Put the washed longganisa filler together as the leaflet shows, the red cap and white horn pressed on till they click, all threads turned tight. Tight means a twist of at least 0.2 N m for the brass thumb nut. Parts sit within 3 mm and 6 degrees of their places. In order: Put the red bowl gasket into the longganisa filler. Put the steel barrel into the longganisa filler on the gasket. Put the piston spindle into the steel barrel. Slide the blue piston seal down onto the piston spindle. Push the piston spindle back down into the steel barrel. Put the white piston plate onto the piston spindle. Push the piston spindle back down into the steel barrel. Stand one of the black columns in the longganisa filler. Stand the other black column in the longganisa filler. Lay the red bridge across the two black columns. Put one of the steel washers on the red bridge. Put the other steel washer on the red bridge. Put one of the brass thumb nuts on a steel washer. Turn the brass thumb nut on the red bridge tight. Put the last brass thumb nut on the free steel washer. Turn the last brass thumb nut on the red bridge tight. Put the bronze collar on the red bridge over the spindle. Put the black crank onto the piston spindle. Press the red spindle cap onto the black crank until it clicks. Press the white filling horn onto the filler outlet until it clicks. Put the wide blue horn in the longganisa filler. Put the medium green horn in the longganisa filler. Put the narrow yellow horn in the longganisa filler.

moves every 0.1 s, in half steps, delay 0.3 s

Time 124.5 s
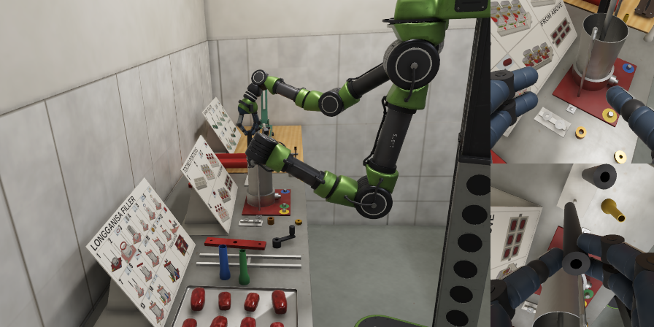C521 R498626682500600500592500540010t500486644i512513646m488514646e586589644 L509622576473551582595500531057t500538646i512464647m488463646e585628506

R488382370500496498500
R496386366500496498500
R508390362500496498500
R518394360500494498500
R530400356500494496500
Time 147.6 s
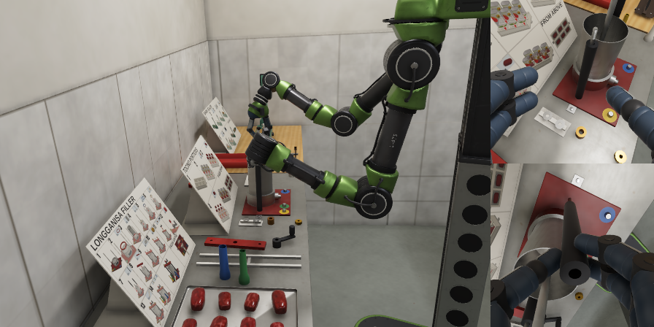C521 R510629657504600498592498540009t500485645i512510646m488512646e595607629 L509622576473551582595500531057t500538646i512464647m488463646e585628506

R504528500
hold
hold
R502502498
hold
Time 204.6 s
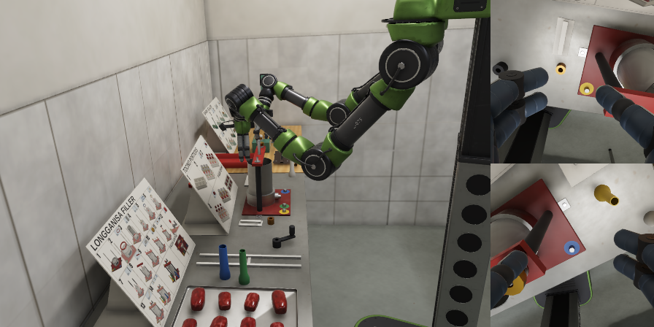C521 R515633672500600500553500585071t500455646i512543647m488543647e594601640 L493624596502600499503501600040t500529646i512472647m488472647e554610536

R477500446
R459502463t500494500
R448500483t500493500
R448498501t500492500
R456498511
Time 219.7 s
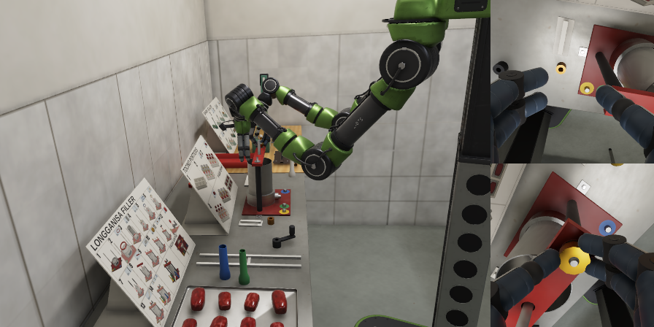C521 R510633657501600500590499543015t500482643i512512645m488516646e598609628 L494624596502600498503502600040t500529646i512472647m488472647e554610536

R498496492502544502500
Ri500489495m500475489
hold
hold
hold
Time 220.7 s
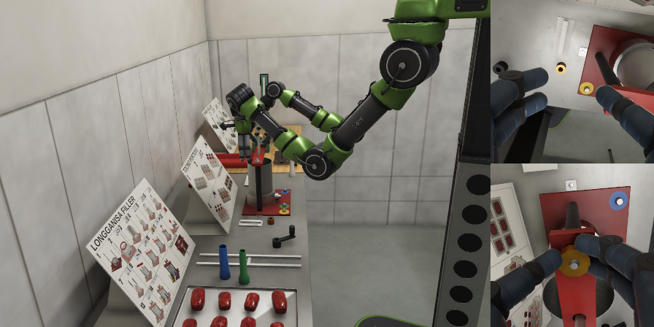C521 R510633658500600500599500490014t500483643i512511645m488518647e600612624 L494623595501600499502501600040t500529646i512472647m488472647e554610536

R500462496t500499500i500500499m500499500 L554430369535472547500i500501500
R500434496t500499500i500500499m500500499 L550436381531476542500
R502416498t500493501i500508500m500507499 L542444399525480536500
R502412496t500491501i500513501m500509499 L533456418518484528500
R500416496t500492502i500513502m500507500 L525466436514488520500
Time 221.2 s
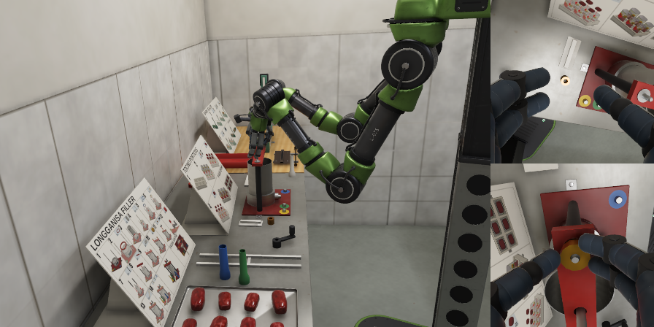C521 R510628658500600500599500489018t500481643i512513645m488520647e598610624 L503610572471594518489477597036t500527645i512474647m488474647e574624517

R500430494t500495501 L517478458508492512500
R500440494t500497501i500505501 L510488478
R502460496
hold
R502490498
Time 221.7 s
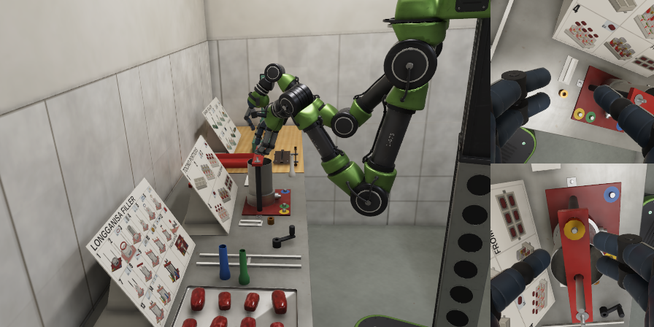C521 R509613657500600500599500489038t500472645i512526647m488528647e593606627 L507604560457587524485467593036t500527645i512474647m488474647e585628509

hold
hold
hold
hold
B502505499
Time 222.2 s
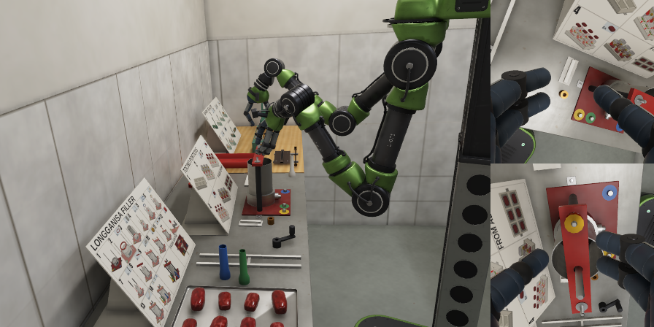C521 R509610657500600500599500489039t500471645i512528647m488528647e592604627 L507604560456587524485467593036t500527645i512474647m488474647e585628509

B506512495
B511521491
B516530488
B520538485
B524545482
B527550479
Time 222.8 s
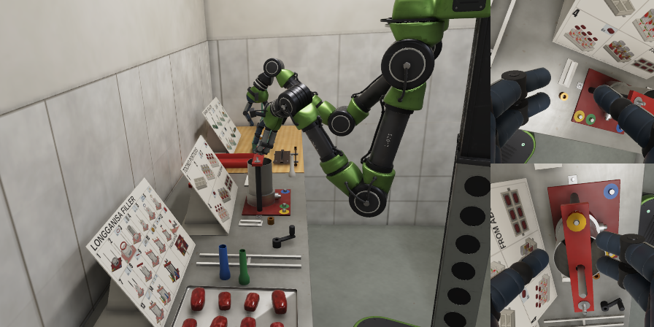C521 R508610656500600500599500487039t500471645i512528647m488528647e589604625 L504603559456587524486467593036t500527645i512474647m488474647e580628507

B530555477
B532559476
B533562475
B534563474
B534563474
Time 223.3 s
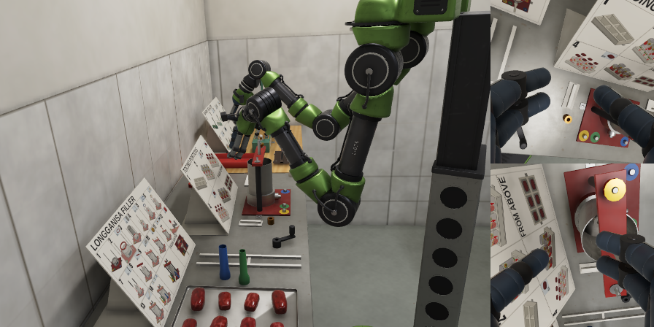C521 R493610649500600500598500481039t500471645i512528647m488528647e572604613 L483604553458587527492467594036t500527645i512474647m488474647e556628496

L502498498 B534562475
B532560475
B530556477
B527551479
B524545481
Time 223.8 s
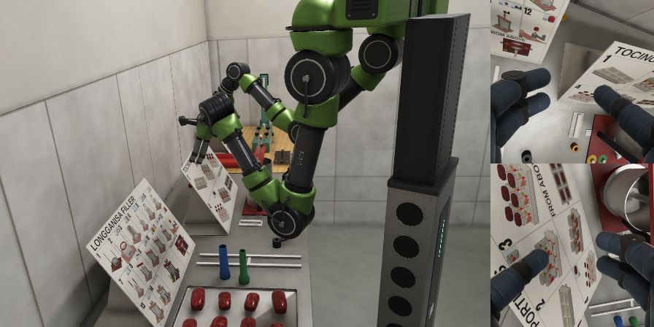C521 R472610642501600500596500472039t500471645i512528647m488528647e548604599 L453604547461587531501467594036t500527645i512474647m488474647e521628484

B521539484
B517531487
B512523491
B507514494
hold
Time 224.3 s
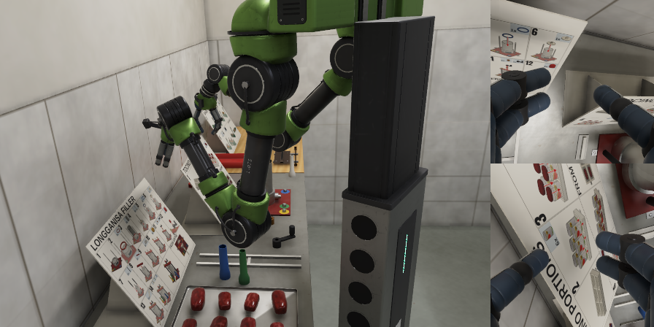C521 R456610638501600500594499465039t500471645i512528647m488528647e529605589 L430604544464587534508466594036t500527645i512474647m488474647e493628477

hold
hold
hold
hold
hold
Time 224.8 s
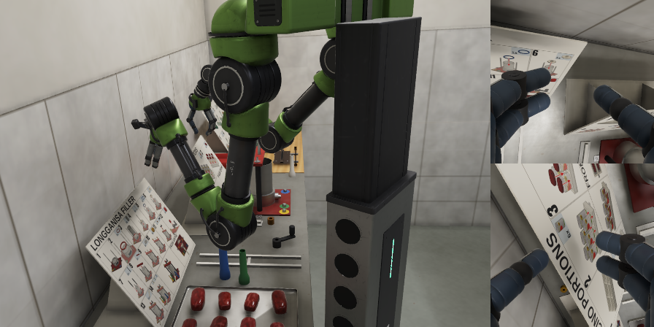C521 R452610637500600500593500463039t500471645i512528647m488528647e524605587 L425603544464587535510467594036t500527645i512474647m488474647e486628475

hold
hold
hold
hold
hold
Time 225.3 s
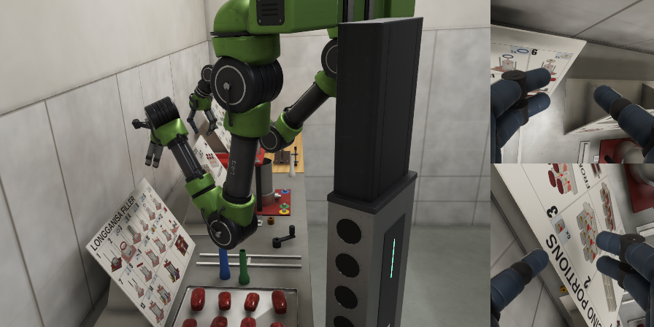C521 R452610637501600500593499463039t500471645i512528647m488528647e523604587 L424604544464587535510467594036t500527645i512474647m488474647e486628475

hold
R524496508 L500504510490508516500
R550494519 L500510522479516534500
R589494537500506500500 L499516534467524552500
R621494552500512500500 L497518540461530559500
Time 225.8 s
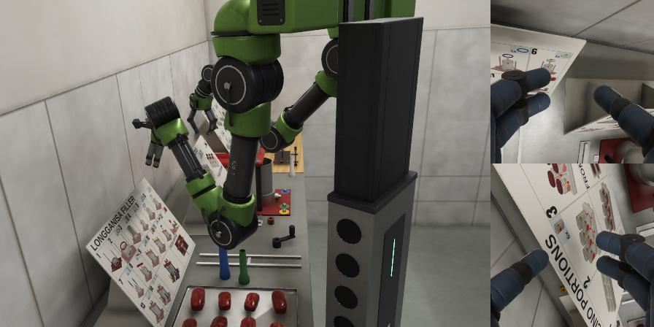C521 R452610637500600500593500463039t500471645i512528647m488528647e523604587 L424604544464587535510467594036t500527645i512474647m488474647e486628475

R645498562500522500500 L495518542457534563500
R655498564500528500500 L491516542457538563500
R657500566500534500500 L487516540455540561500
R659500564500536498500 L485514540455542559500
R657498566500540498500 L485514540455544557500
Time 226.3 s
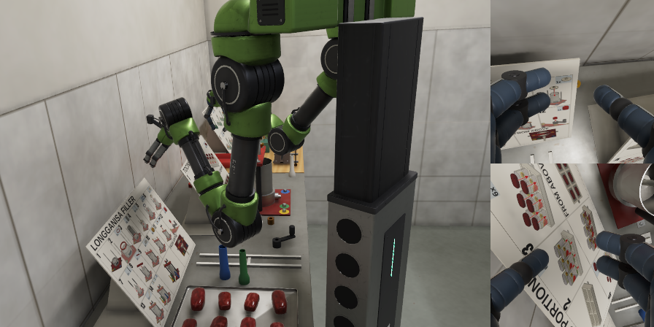C521 R471610646500600500590500457039t500471645i512528647m488528647e532608589 L423607551441577524533497594036t500527645i512474647m488474647e489628477

R659500566500542498500 L483514540455546555500
R659500568500544498500 L483514540453550553500
R657500568500544500500 L483514540451552551500
R653500566500542500500 L483514540451552549500
R645500564500540498500 L483514538451554545500
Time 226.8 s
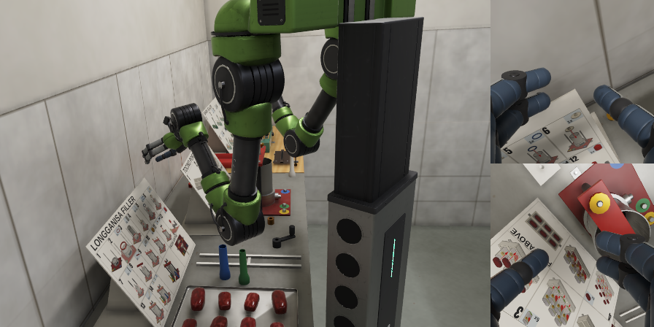C521 R502610660500600500576500435039t500471645i512528647m488528647e546613593 L419609559421556524551541575036t500527645i512474647m488474647e491628478

R629500554500534498500 L481514538451556543500
R609500544500530498500 L481516536451558541500
R588498531502522498500 L479516536451558539500
R570498521502516498500 L479514536449560537500
R546498513 L479514536449560533500
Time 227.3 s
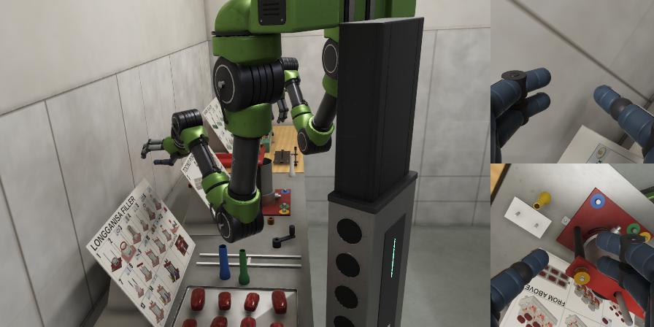C521 R531610673500600499556499417039t500471645i512528647m488528647e558613598 L415612568416539538552578535036t500527645i512474647m488474647e490627481

R526498504500506500500 L481516534450562531500
R508498500500502500500 L481516534450562529500
L481518534448564527500
L481518534448564523500
L482518532448566521500
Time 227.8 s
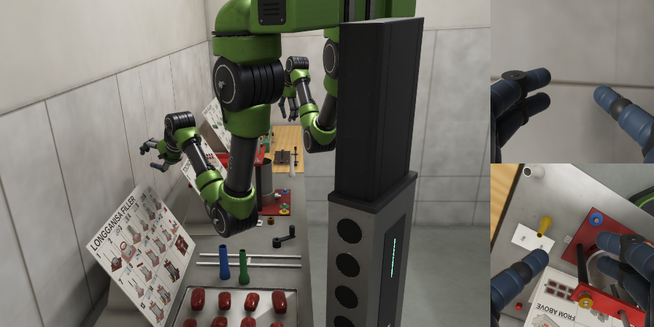C521 R542610677500600500547500412039t500471645i512528647m488528647e563613599 L411615576429537560533593482036t500527645i512474647m488474647e485626486

L484518530448566519500
L484520530448566517500
L486520528448566513500
L488524524448566511500
L490534518452560509500
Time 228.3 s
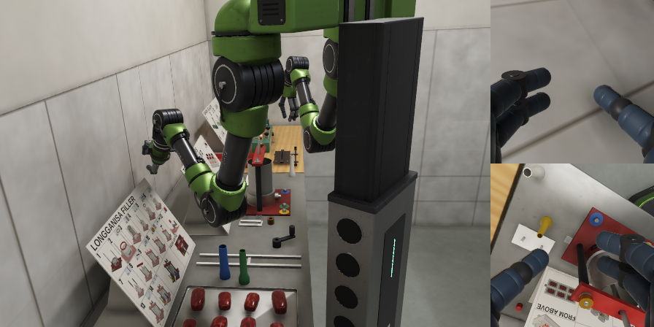C521 R542610677500600500547500412039t500471645i512528647m488528647e563613599 L408619583450550571506583445036t500527645i512474647m488474647e479623493

L492548512456552507500
R502498496 L494572508456552509500
L494592508454554511500
L496612510452548511500
L500624512452532507500
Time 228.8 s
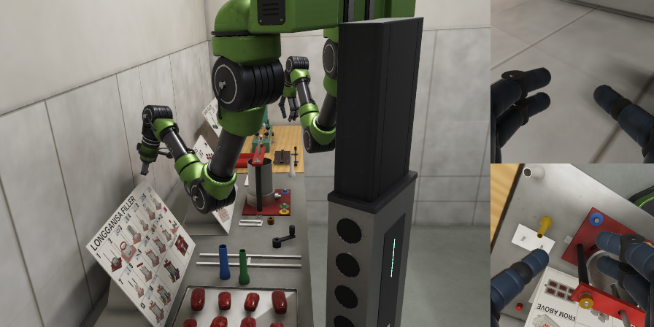C521 R542610677500600500548500412039t500471645i512528647m488528647e563613599 L406627588475571566473560425036t500527645i512474647m488474647e472617502

L504626508454504503500
L506620498458480499500
L510604484462462491500
L512592470464456483500
L513578462468456480500
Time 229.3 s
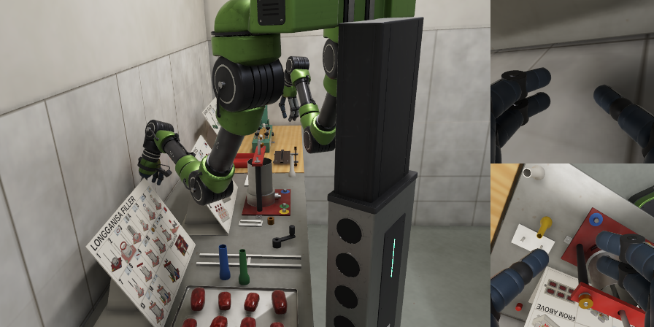C521 R542610677500600500547500412039t500471645i512528647m488528647e563613599 L406650590485588545453533418036t500527645i512474647m488474647e470613508

L513568458472462478500
L509560456476472478500
L505552456478480480500
L501548456482488484500
L499542458484494488500
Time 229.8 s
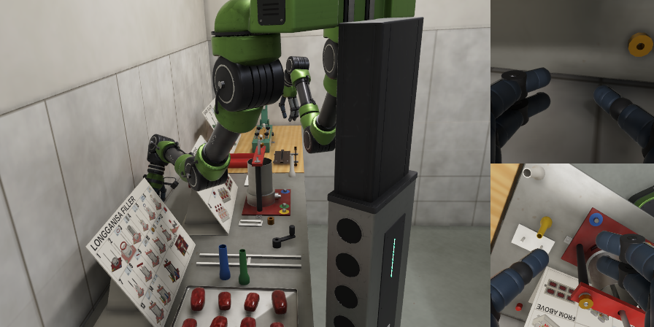C521 R542610677500600500548500412039t500471645i512528647m488528647e563613599 L408668584486597519480517403036t500527645i512474647m488474647e467606516

L499538460488500490500
L499532464490502492500
L499528466492504494500
L498526468
L498524468496502498500
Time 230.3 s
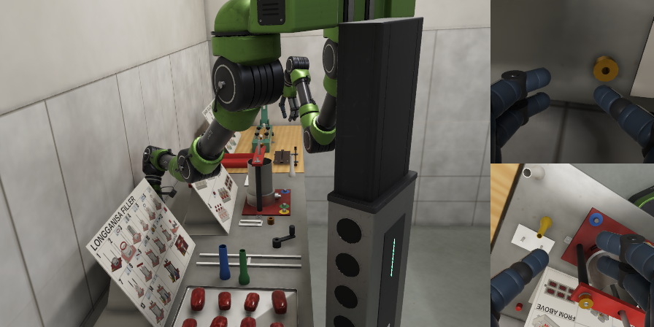C521 R542610677500600500548500412039t500471645i512528647m488528647e563613599 L408677576495600508488507401036t500527645i512474647m488474647e462601519

L500524470
L500526474498500498500
L502530480
L500532486
L500530492
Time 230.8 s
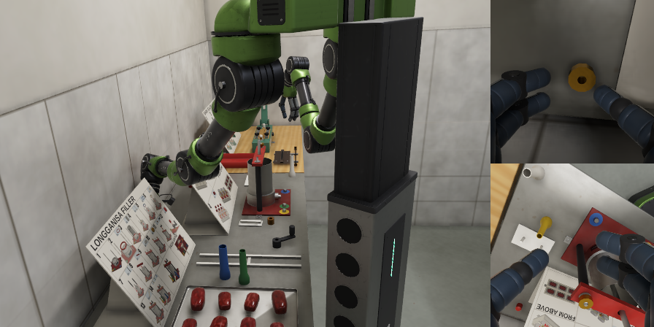C521 R542610677500600500548500412039t500471645i512528647m488528647e563613599 L408683570498600504487504401036t500527645i512474647m488474647e461602518

L500520494
L502510496
hold
hold
hold
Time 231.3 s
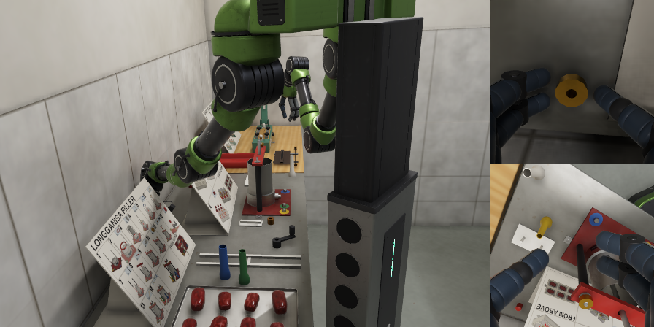C521 R542610677500600500548500412039t500471645i512528647m488528647e563613599 L408688568499600503487503401036t500527645i512474647m488474647e460601519

L502502496t500501500
L502504496t500496500i500504500m500504500
Li500505500m500505500
hold
Lt500496500i500505500m500505500
Lt500496500i500505500m500505500
Lt500496500i500505500m500505500
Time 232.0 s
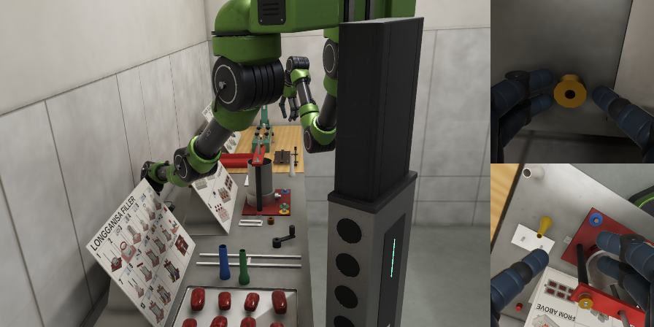C521 R542610677500600500548500412039t500471645i512528647m488528647e563613599 L408688568498600503487503401030t500525645i512478647m488478647e459600519

Lt500496500i500505500m500505500
Lt500496500i500505500m500505500
Lt500496500i500505500m500505500
Lt500501500i500500499m500505500
Lt500498499i500502499m500501499
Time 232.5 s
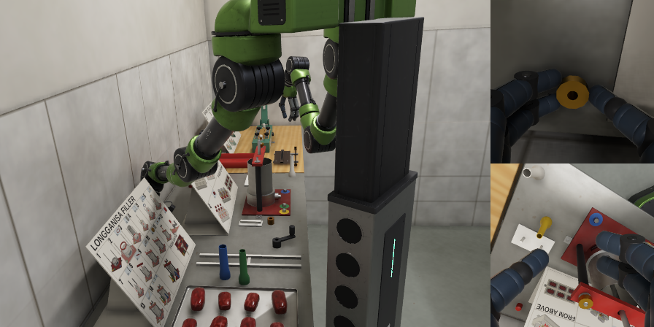C521 R542610677500600500548500412039t500471645i512528647m488528647e563613599 L408688568498600503487503401021t500522645i512483647m488484647e459600519

Lt500495498i500504498m500503498
Lt500491498i500507498m500505498
Lt500491498m500505498
L502500496
L502496498m500505498
L502488498
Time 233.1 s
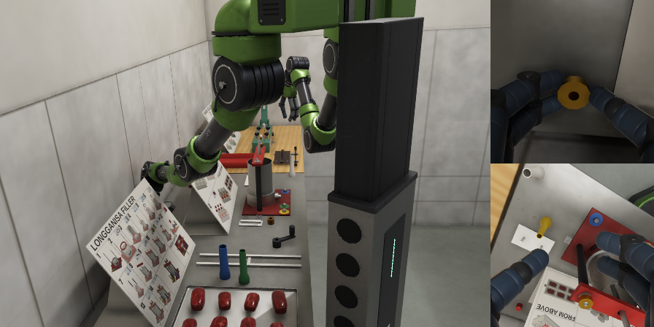C521 R542610677500600500548500412039t500471645i512528647m488528647e563613599 L408689568498600503487503401018t500521645i512485646m488486646e459600519

L502482498m500506498
L502478496
L502482494
L502488496
hold
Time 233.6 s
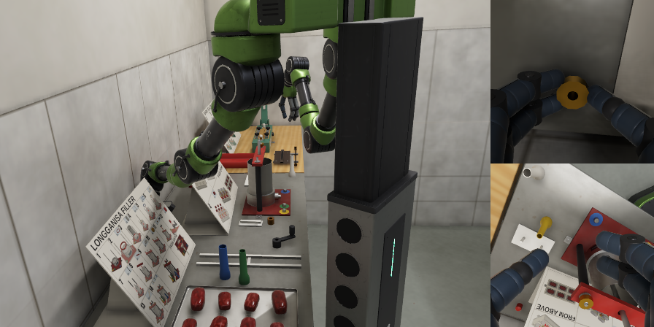C521 R542610677500600500547499412039t500471645i512528647m488528647e563613599 L408687568499600504487503401017t500520645i512485646m488486646e460602518

hold
hold
L504482504498504498500
L506466512498508496500
L510452524500512494500
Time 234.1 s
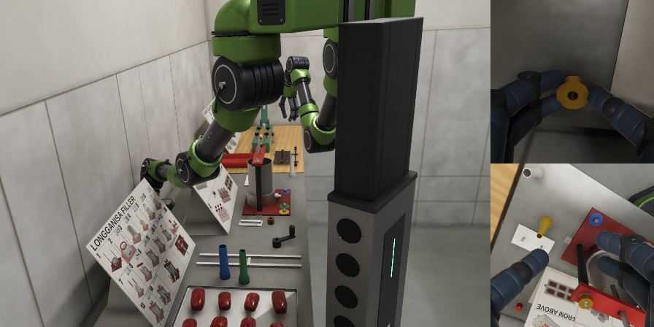C521 R542610677500600500547500412039t500471645i512528647m488528647e563613599 L408686568499600504487503401017t500520645i512485646m488486646e461603517

L513444534502518492500
L517438544504528492500
L519432550506540496500
L519426546510554502500
L515416538512568508500
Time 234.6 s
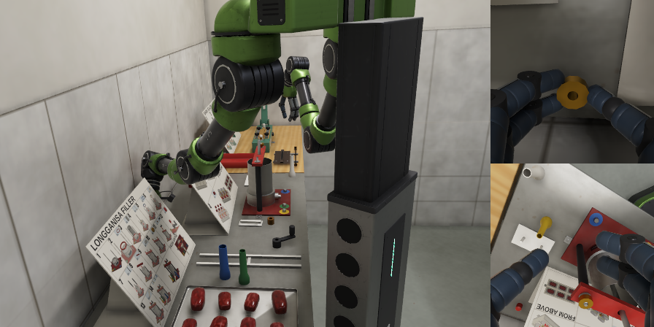C521 R542610677500600500548500412039t500471645i512528647m488528647e563613599 L410679573502600504480504402017t500520645i512485646m488486646e461602519

L504406520516574514500
L494394504516574518500
L496378492516572520500
L502362486514566522500
L508346486512554524500
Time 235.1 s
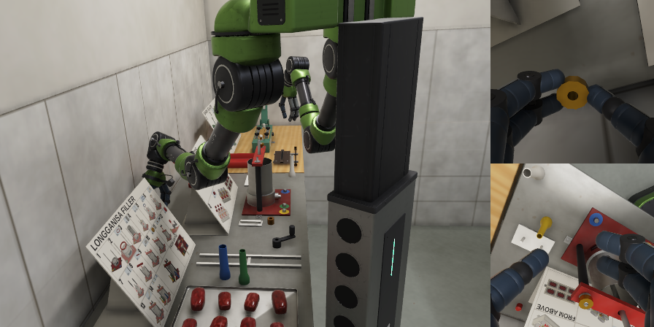C521 R542610677500600500548499412039t500471645i512528647m488528647e563613599 L412663581502599510443509418017t500520645i512485646m488486646e467606517

L512338492508540524500
L532340506502534518500
L558354525496534510500
L593386545492538502500
L623422560488540498500
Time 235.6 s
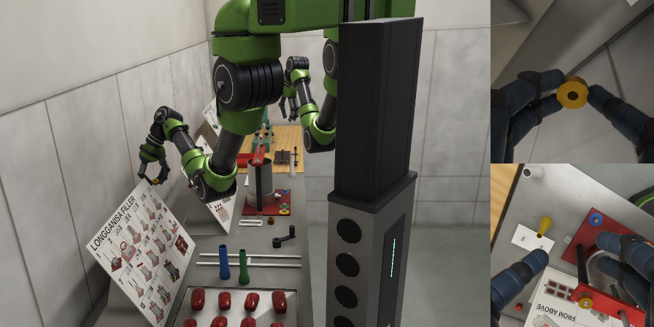C521 R542610677500600500548500412039t500471645i512528647m488528647e563613599 L413635580492598519415503447017t500520645i512485646m488486646e473613510

L645456566488540496500
L657478566488540496500
L661494562488540496500
L663502560490538496500
L665506556490538496500
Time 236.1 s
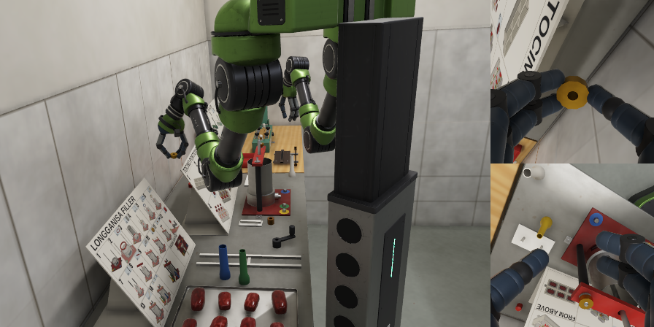C521 R542610677500600500548500412039t500471645i512528647m488528647e563613599 L433616590495599515404499471017t500520645i512485646m488486646e478609519

L667510553490536496500
L667510549490536496500
L667510547490534498500
L665506542492534498500
L661504538492530498500
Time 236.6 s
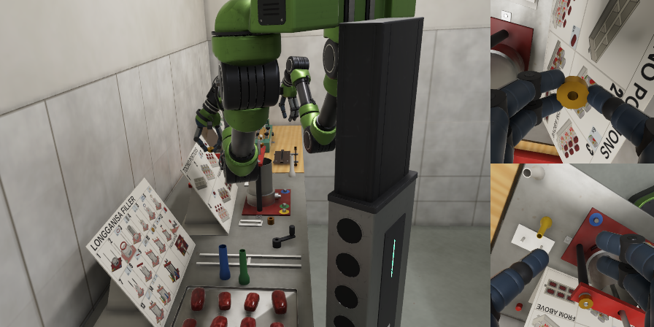C521 R542610677500600500548500412039t500471645i512528647m488528647e563613599 L466617602500600508400500496017t500520645i512485646m488486646e491607525

L642500532494524496500
L618500526496518496500
L582514515498510498500
L550528507
L524528500
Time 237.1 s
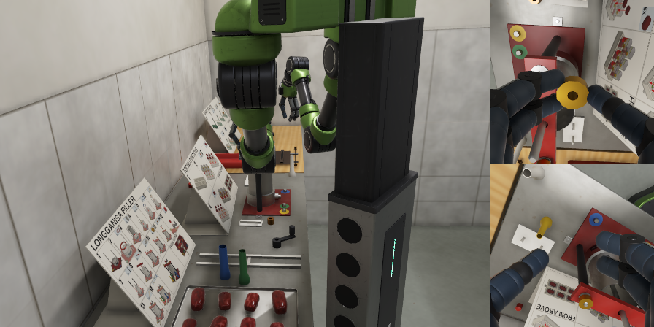C521 R542610677500600500547500412039t500471645i512528647m488528647e563613599 L497619611502600501401502517017t500520645i512485646m488486646e505603530

L508518498
hold
hold
hold
hold
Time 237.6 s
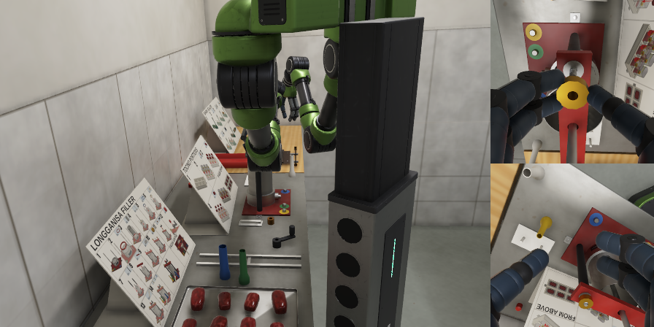C521 R542610677500600500548500412039t500471645i512528647m488528647e563613599 L505623613503600500402502520017t500520645i512485646m488486646e510601531

L500508498
L502518498
L502526498
L502528498
L500526498
L500524496
L500524496500500498500
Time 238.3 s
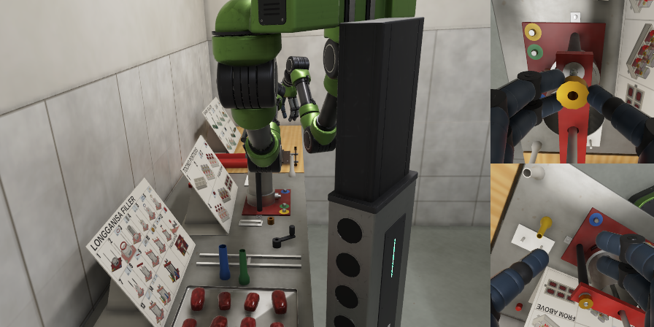C521 R542610677500600500547500412039t500471645i512528647m488528647e563613599 L505625613503600500402502520017t500520645i512485646m488486646e510602530

L500522496
L500516496
L500508496502500498500
hold
hold
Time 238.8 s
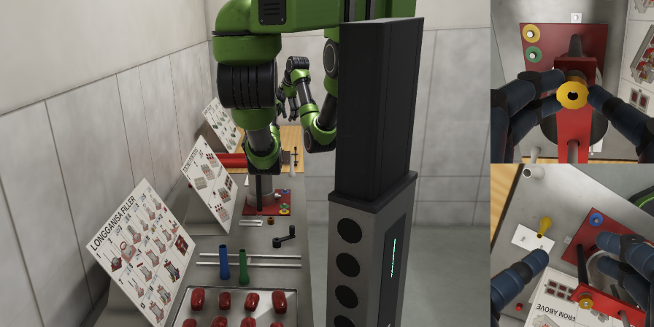C521 R542610677500600500548500412039t500471645i512528647m488528647e563613599 L505631613503600500402503520017t500520645i512485646m488486646e509604529

L500500498500500500500
hold
hold
L500498498500532504500
L498498498500564508500
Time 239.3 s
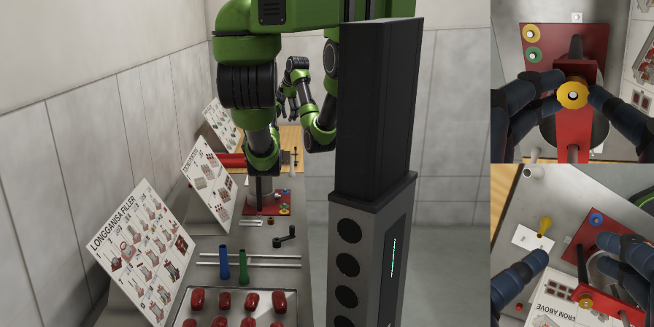C521 R542610677500600500548500412039t500471645i512528647m488528647e563613599 L505632613504600501402504520017t500520645i512485646m488486646e509604528

L498498498500590508500
L498500500502600506500
L498500500502602502500
L498500500502602500500
L500500500502604500500
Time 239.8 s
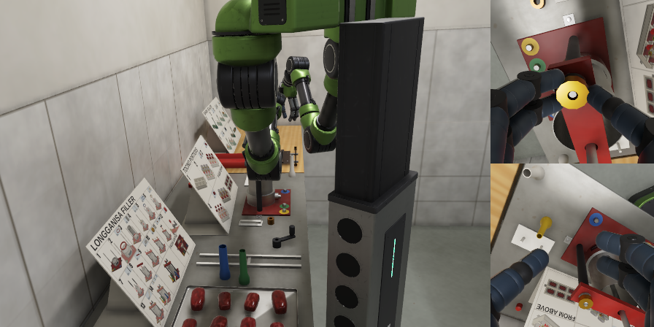C521 R542610677500600500547500412039t500471645i512528647m488528647e563613599 L505632613501600499417501556017t500520645i512485647m488486646e509608524

L500500500502598500500t500495498i500505498m500505498
L500498500502572500500t500499499i500502499m500502499
L500498500502542500500t500501500i500499500m500499500
Lt500503500i500498500m500498500
Lt500504501i500498500m500497500
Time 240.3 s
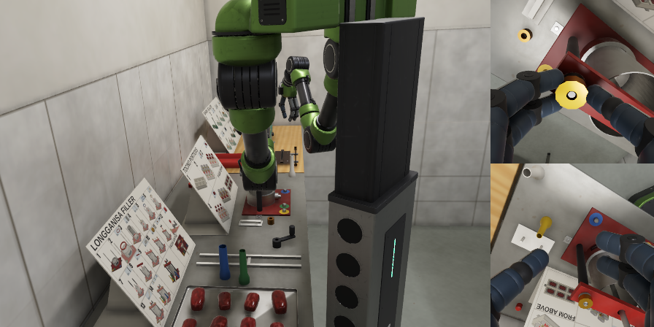C521 R542610677500600500548500412039t500471645i512528647m488528647e563613599 L505632613500600499465501594017t500519645i512484647m488486646e505612519

Lt500505501i500497500m500496500
Lt500512501i500486500m500484500
Lt500520500i500476498m500475499
Lt500520500i500477499m500475499
Lt500512500i500486500m500485500
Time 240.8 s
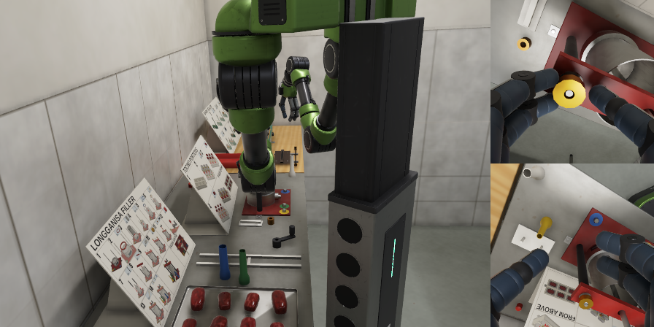C521 R542610677500600500547500412039t500471645i512528647m488528647e563613599 L505632614500600500477500597026t500524645i512480647m488481647e504612518

Lt500505500m500494500
Li500499500
L500498496
hold
L500498496500494500500
L500498496500468500500
L500498496500438500500
L500496496500414500500
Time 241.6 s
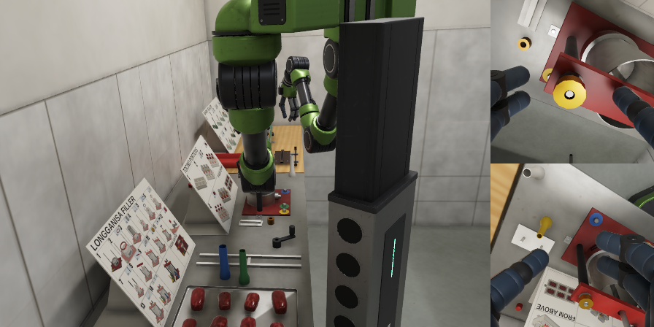C521 R542610677500600500548500412039t500471645i512528647m488528647e563613599 L505632614500600500477500597070t500544646i512457646m488457646e504612518

L500496498500402500500
L500496498502398500500
L498498498502396502500
L500498496500396502500
L500498496500402502500
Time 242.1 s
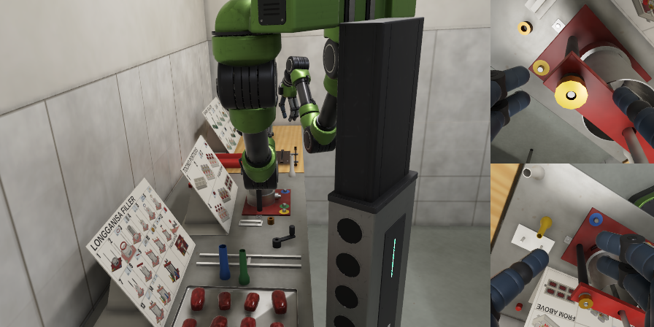C521 R542610677500600500548500412039t500471645i512528647m488528647e563613599 L505632613501600499441501581070t500544646i512457646m488457646e506611520

L500496496500428502500
L502496498500458502500
L502498496
L504500496
L506500494
